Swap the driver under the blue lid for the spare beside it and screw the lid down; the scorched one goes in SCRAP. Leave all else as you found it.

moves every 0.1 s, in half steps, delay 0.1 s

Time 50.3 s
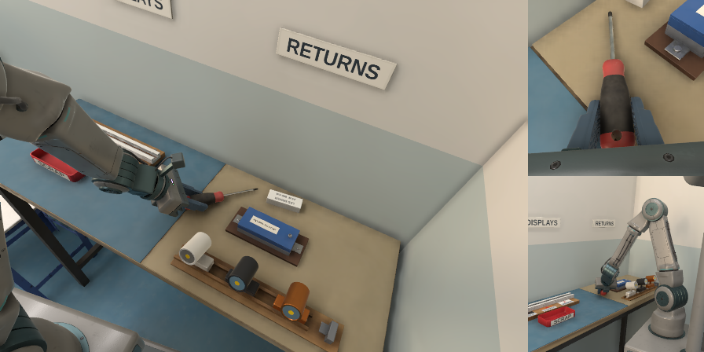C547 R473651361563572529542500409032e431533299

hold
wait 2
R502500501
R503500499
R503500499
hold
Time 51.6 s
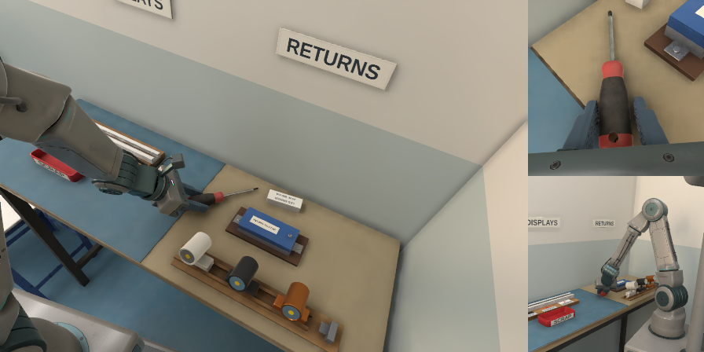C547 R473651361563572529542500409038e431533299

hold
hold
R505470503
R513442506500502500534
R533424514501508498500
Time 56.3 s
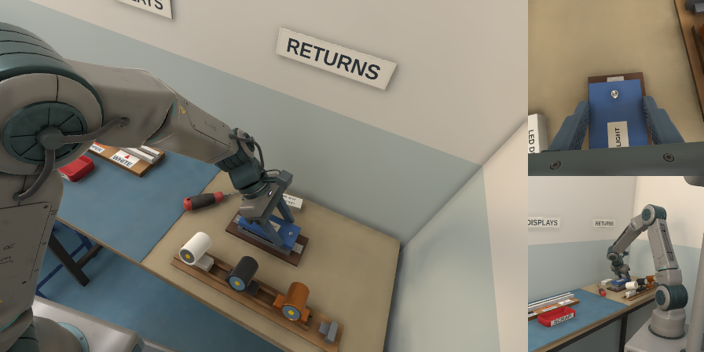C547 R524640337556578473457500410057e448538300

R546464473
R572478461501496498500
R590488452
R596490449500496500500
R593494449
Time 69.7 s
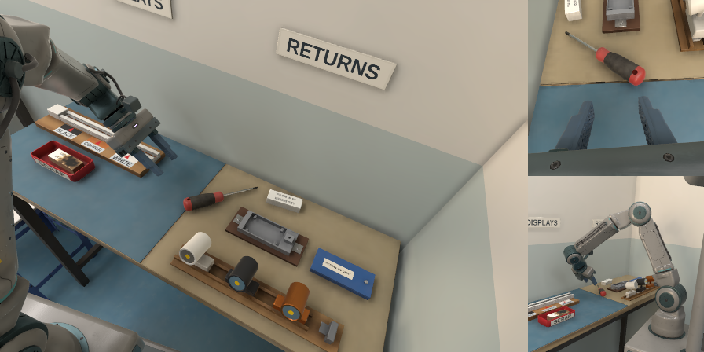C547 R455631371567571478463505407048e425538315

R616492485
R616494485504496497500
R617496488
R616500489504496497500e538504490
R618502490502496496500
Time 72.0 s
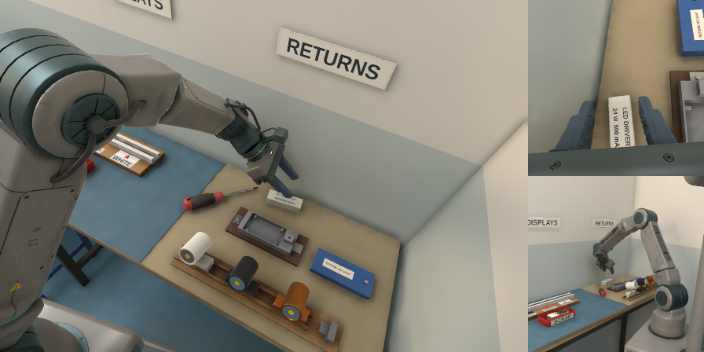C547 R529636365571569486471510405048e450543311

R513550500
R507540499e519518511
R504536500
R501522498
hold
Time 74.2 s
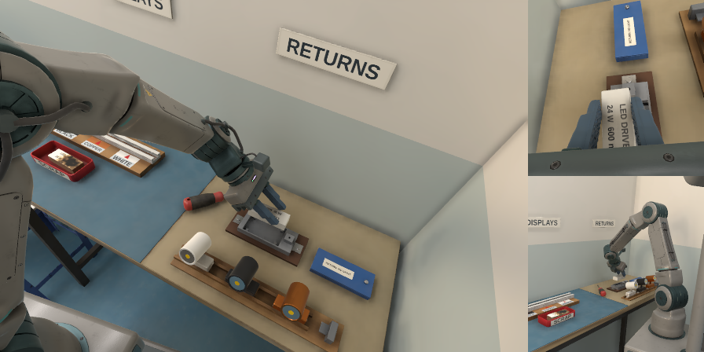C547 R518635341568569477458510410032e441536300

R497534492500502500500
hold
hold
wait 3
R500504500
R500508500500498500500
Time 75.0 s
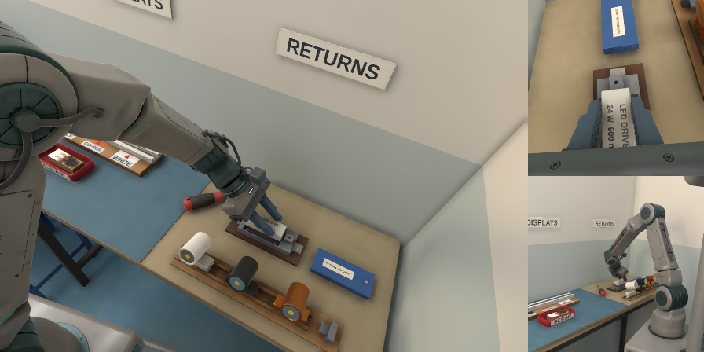C547 R518641340568569476457510410032e443537302

R500512500
R500512500
R500512500
R500512500
R500512500
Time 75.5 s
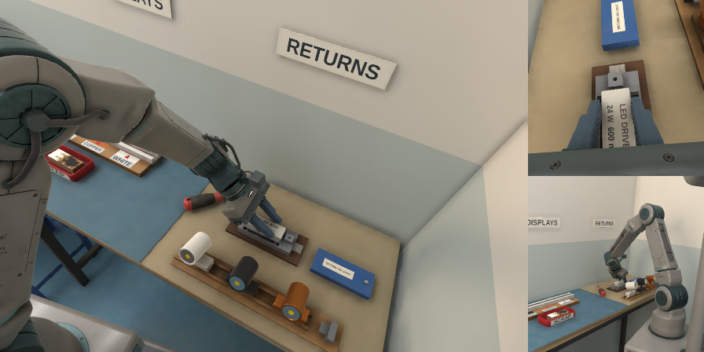C547 R518643340568569476458510410032e444538303

R500512500
hold
hold
R500504500500500500512
hold
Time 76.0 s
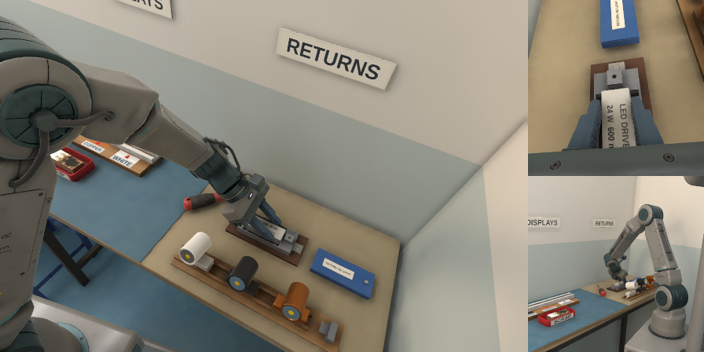C547 R518645340568569476458510410034e445539305

hold
hold
hold
hold
R512478493499500502500
R530460483498500504528
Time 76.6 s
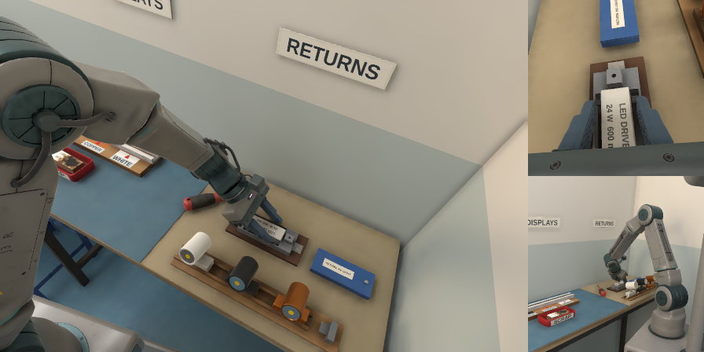C547 R519644339568569476458510410044e445538304

R558462468499500506500e510492465
R575478459499500506500e527500471
R587486453498500508500
R587488453498500508500
R587488453498500508500
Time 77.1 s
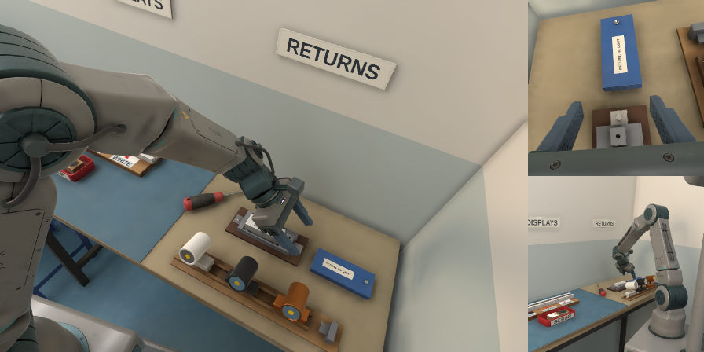C547 R537638330563573475457506410072e451538297

R587488453497500507500
R584488454497500507500
R582488455498500508500
R573490460499500506500
R558490468497500505500
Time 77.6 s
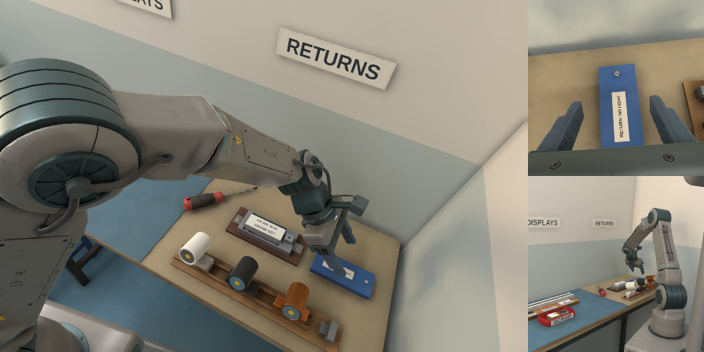C547 R558635318558577473457501410072e461542293

R533496483
hold
hold
hold
R505524498
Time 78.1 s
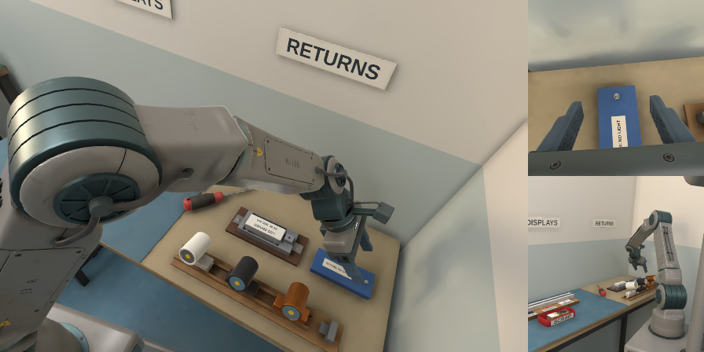C547 R562635316557578472457500410072e464544293

R512548494
R514560494
R512552494
R506544496
R503536499
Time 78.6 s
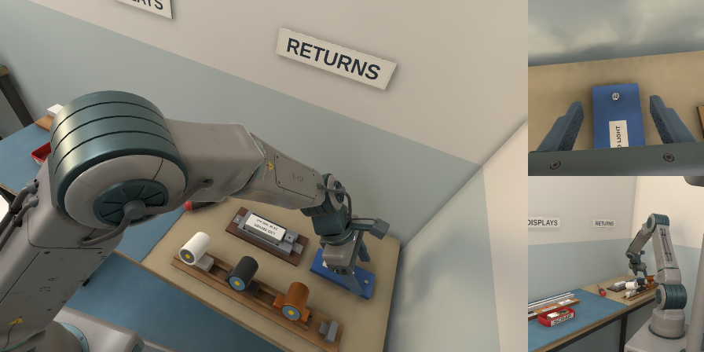C547 R565647315557578472457500410072e470549296

R502520501
R500506500
hold
R500500500500498500460
R500500500500500500460
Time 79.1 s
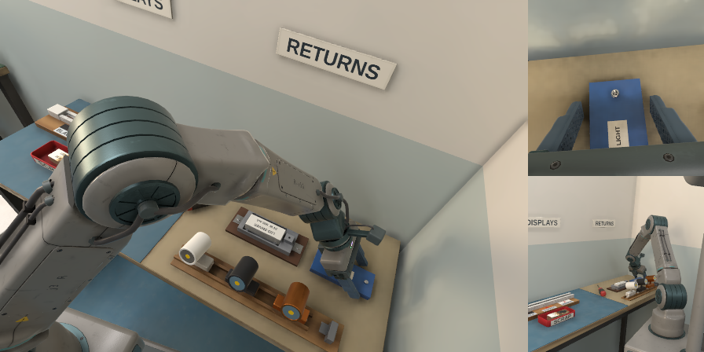C547 R565649315557578473457500410057e471550297

R500500500500500500460
R500500500500500500490
R500500500500500500490
R500500500500500500490
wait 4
R496472500
R490446502
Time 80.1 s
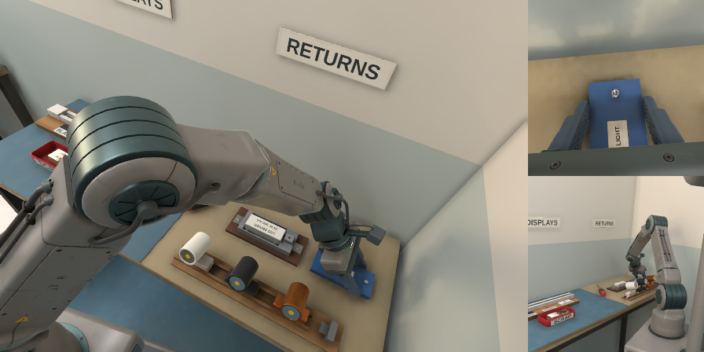C547 R565649315557578473457500410057e471550297

R474428508
R456432512502498501500
R436448527e448464484
R420468537e450470494
R415490548
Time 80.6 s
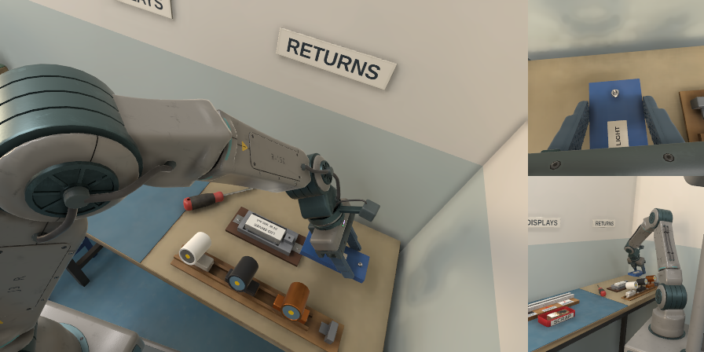C547 R553634320557578474458501409057e458540292

R417502549
R419508548
R421510549499502502500
R424510548
R430512544500502500500
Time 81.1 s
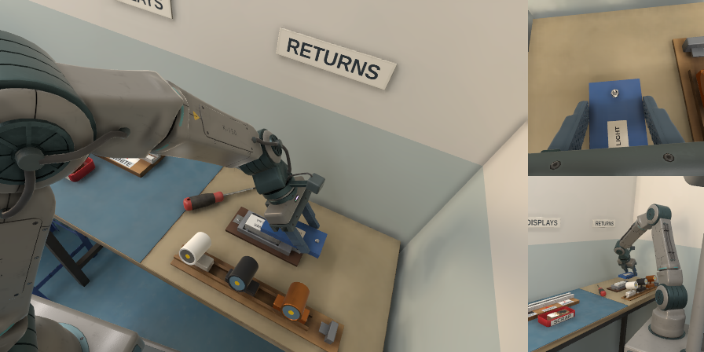C547 R532635332557578473457500410057e449537296

R444518533
R462524524
R481530513
R493532505
R500522500
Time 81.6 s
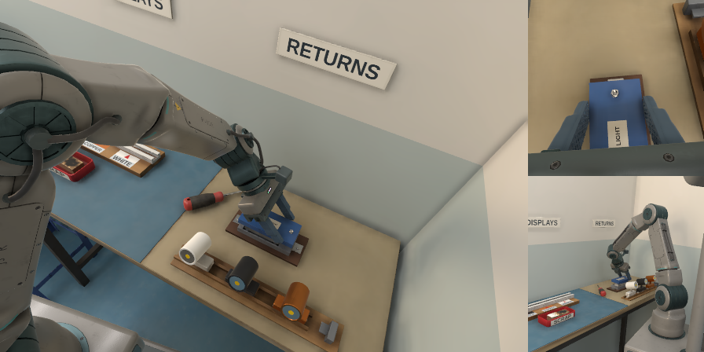C547 R523641337557578473457500410057e448538300

R500510500
hold
hold
R500500500
R500502500
R500504500
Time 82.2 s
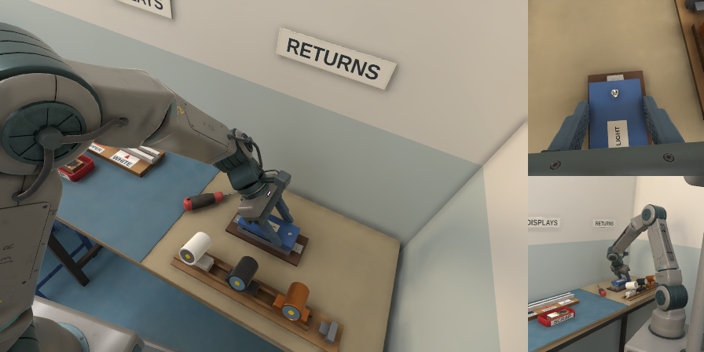C547 R523643337557578473457500410057e449539301

R500508500
R500510500
R500512500
hold
hold
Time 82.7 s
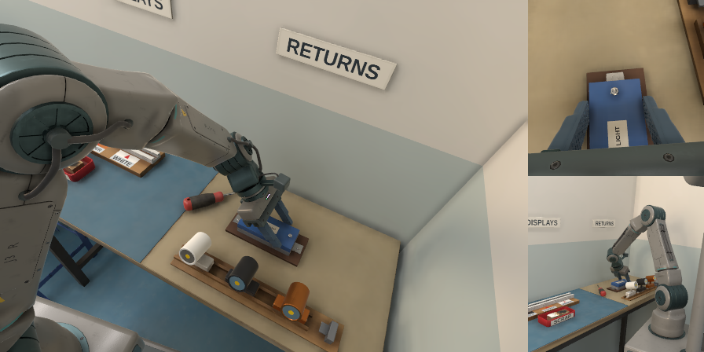C547 R523645337557577473457500410057e450539302

hold
hold
R500502500500500500510
R500502500500500500508
hold
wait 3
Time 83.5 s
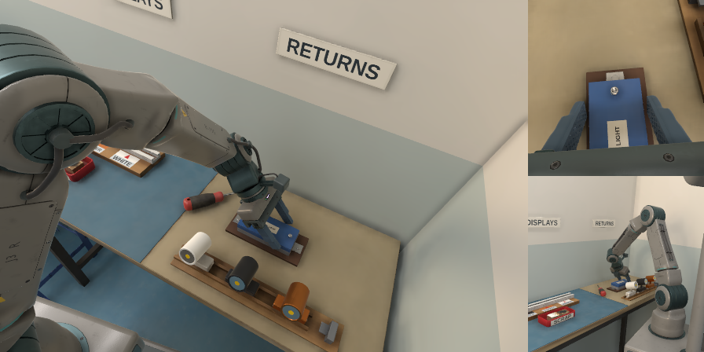C547 R523645337557577473457500410065e450539302

R483474507500494500500
R464450518499486497485
R435444533498476495500
R414462545497468492500
R402472551497462492500
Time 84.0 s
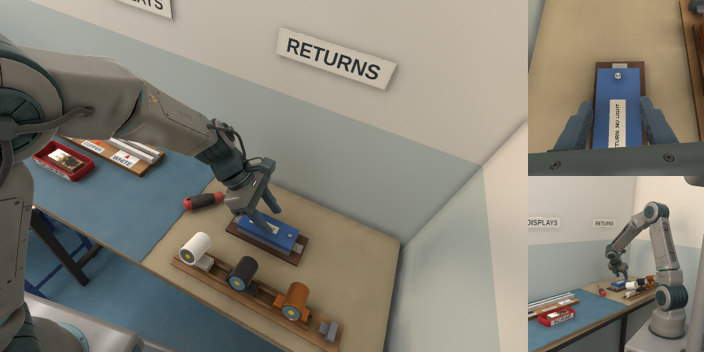C547 R514637342562576479468500405050e443535298

R398474551498460490500
R397478548499458493500
R392486548498454495500
R391500543498448499500
R391512536499444502500
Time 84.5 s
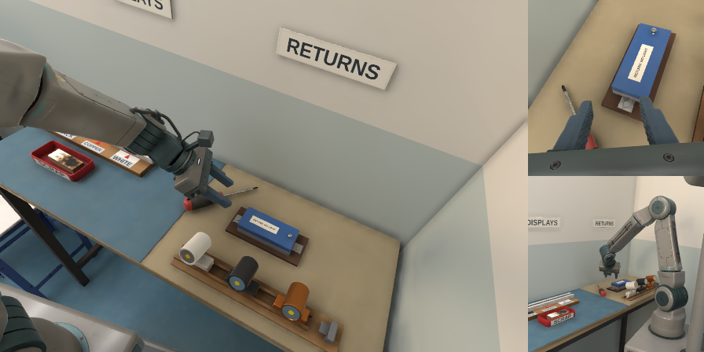C547 R485632355570571507511499401050e425529290

R404522525499446506500
R422526515499452506500
R456518508499472506500
R483508503
R499502502499498502500
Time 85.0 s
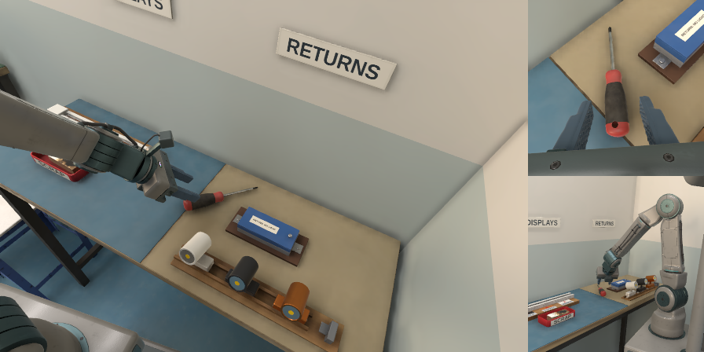C547 R468636359561574528542500409050e419528284

hold
R500500500500500500500
hold
hold
R511524505
R519550511
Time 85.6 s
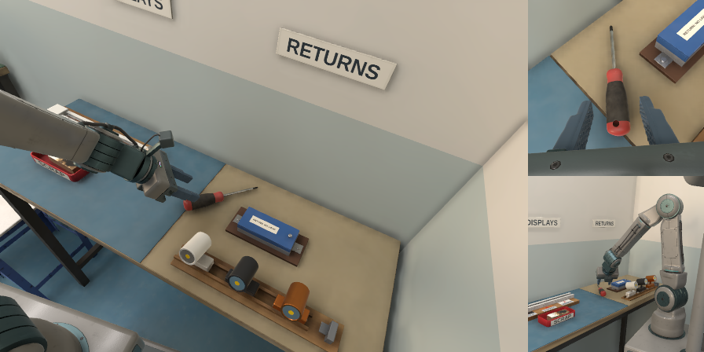C547 R469637359561574528542500409050e420528285

R521560512
R516552508e547516549
R509542504
R507536503
R501522503500498500500
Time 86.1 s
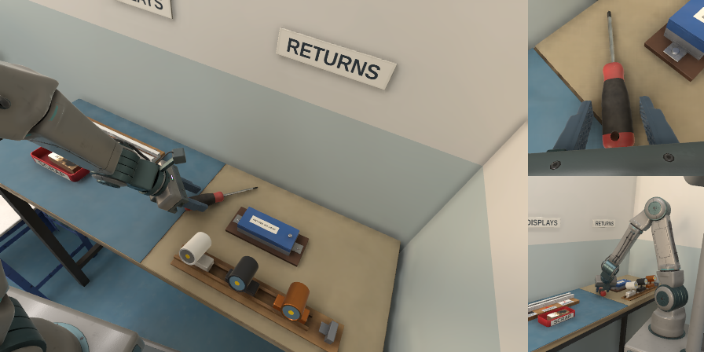C547 R472650361561574528542500409050e430532298

hold
hold
R501500498500500500460
R501500498500500500460
R500500500500500500460
hold
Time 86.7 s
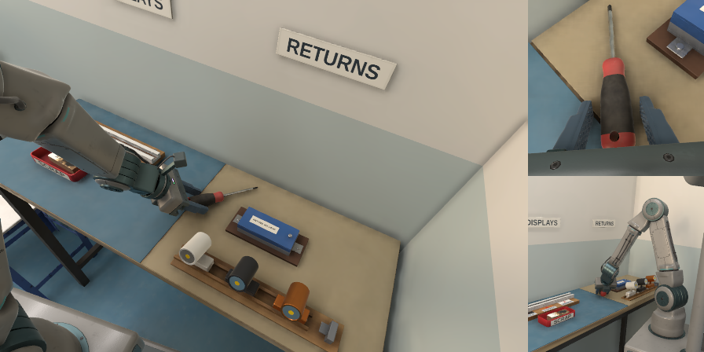C547 R472651361560574529543500410050e431532299

hold
hold
R500500500500500500467
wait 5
R510468494503506499500
R522434486505512498500
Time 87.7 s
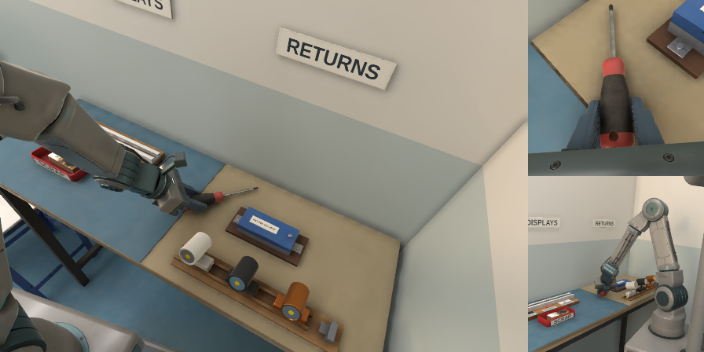C547 R472651361560575528543500409032e430532297

R537410474510522498500
R550408466512530499500
R559408460512538503500
R559412455512544508500
R557418450510550516500
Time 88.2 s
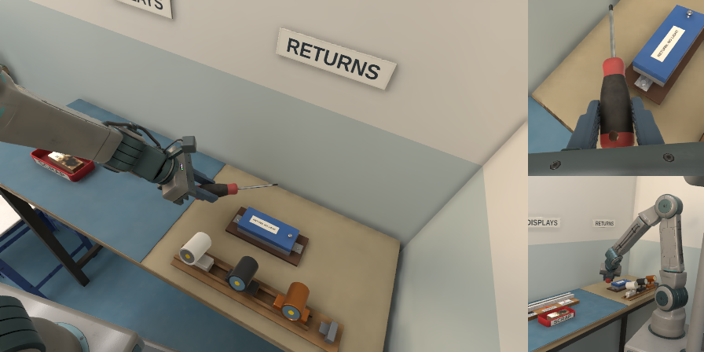C547 R484629354566573519519508402032e419527281

R552426447507552523500
R540438450507550532500
R529452454508546539500
R521466461511540547500
R514476467512534553500
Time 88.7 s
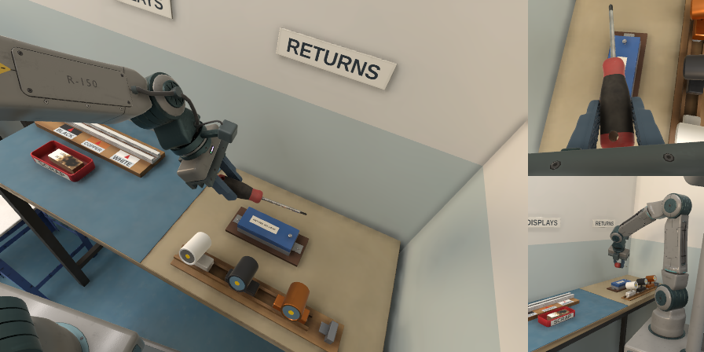C547 R495613341548588498473513405032e418527277

R507484472516528554500
R501488476518524555500
R499492479521520557500
R497496483526518557500
R494498484529516556500
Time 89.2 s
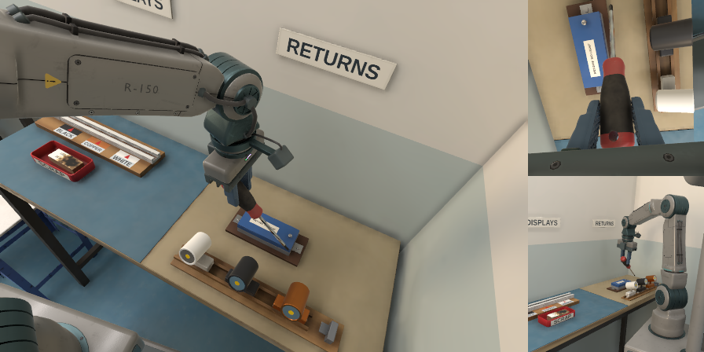C547 R496609335501600507447506415032e428528280

R494496486533516556500
R493496488536514555500
R494498488537512553500
R494498490535508548500
R496498494530508539500
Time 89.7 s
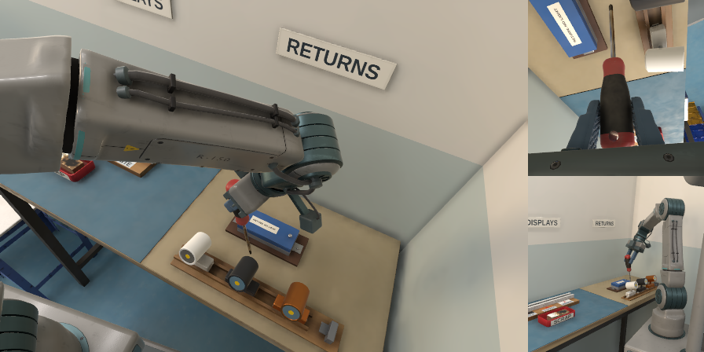C547 R494609331458583537435501424032e442531281

R497498496518504522500
hold
hold
hold
R500516500500500500508
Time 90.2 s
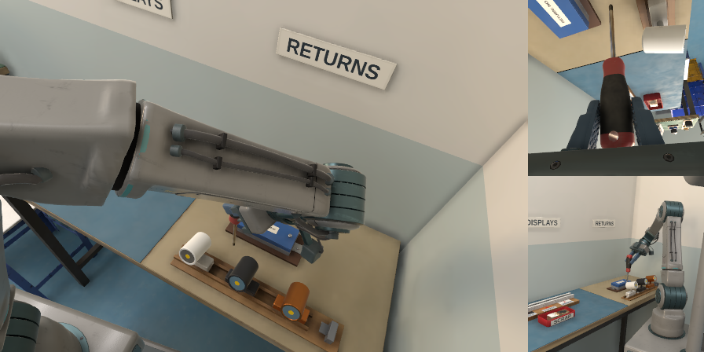C547 R494608331448572547433500426032e445533281

R500532500
R500534500
R500526500
R498518499e507502495
R500512500496500498500
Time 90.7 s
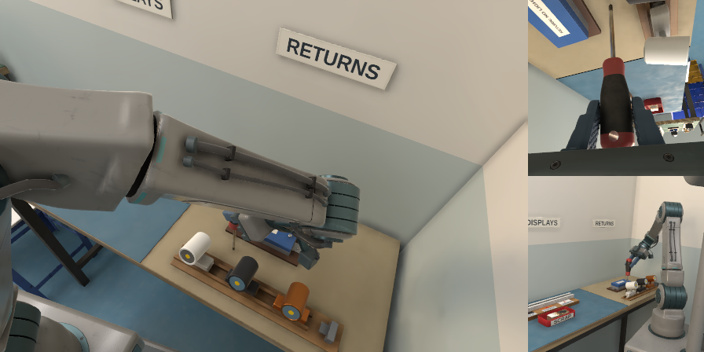C547 R494614331448571547433500426033e448533281

R503512499488502488500
R503514499476502475500
R502514501470500466500
R503514499468500465508
R503512499468500465500
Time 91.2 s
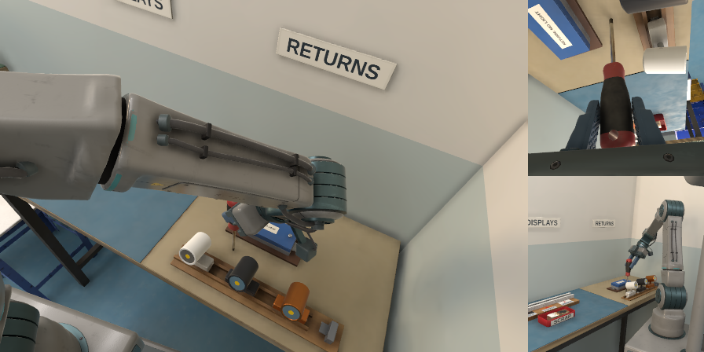C547 R494615331461585536433500426034e440531281

R504512497468500465500
R503510499468500465500
R504508500470502466500
R503508499470502466500
R504508497471500468500
